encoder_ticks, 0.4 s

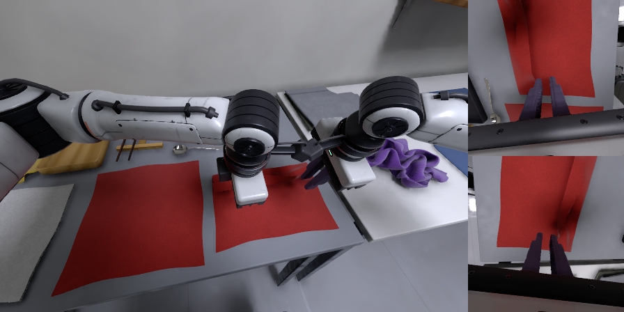R joints 81 53 -80 126 75 -89 -29, 420 -186 73, 24 5 -97, 95 18 24, 16. L joints 86 10 -87 110 74 -98 19, 388 -11 73, 24 4 -97, -95 -17 -24, 16. Torso joints 279. Base. Head 0 48. Camera 149 0 466, 67 0 -74, 0 -100 0
2969,2653,1143,3483,2905,1038,1722,16,3030,2165,1063,3301,2894,929,2260,16,279,0,0,2048,2047,2595

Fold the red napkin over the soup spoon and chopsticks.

2978,2644,1147,3471,2930,1021,1717,16,3030,2167,1076,3293,2918,926,2250,16,279,0,0,2048,2047,2595
